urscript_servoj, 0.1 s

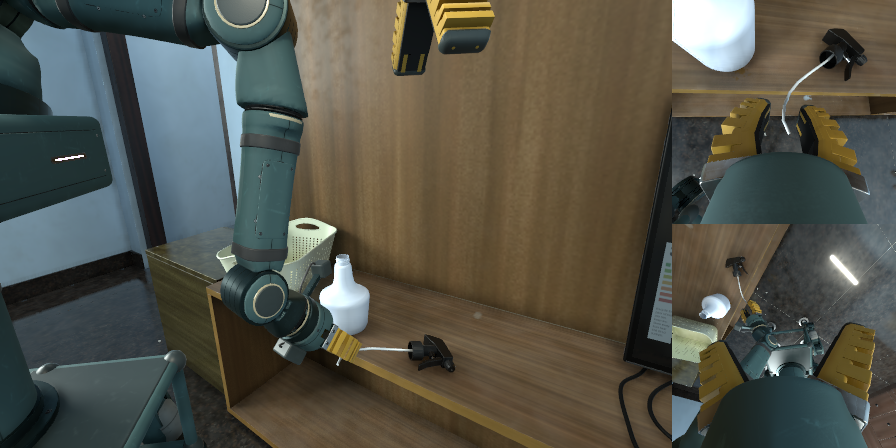R joints -30 48 -20 92 -6 47 19, 579 -41 452, 0 0 -100, 0 -100 0, 87. L joints -6 97 -9 95 44 -58 1, 494 136 59, 56 39 -73, 60 -80 3, 32. Torso joints 32. Camera 462 -367 411, 8 96 -28, 99 -10 -6
servoj([-0.5203, 0.8404, -0.3562, 1.6125, -0.1022, 0.8181, 0.3379]) # right
rq_move(1) # right
servoj([-0.1057, 1.7001, -0.1541, 1.6602, 0.7701, -1.0142, 0.0216]) # left
rq_move(162) # left
set_torso([0.032])

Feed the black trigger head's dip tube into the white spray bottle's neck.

servoj([-0.1404, 1.6218, -0.1364, 1.7781, 0.7870, -1.0476, 0.0403]) # left
rq_move(167) # left
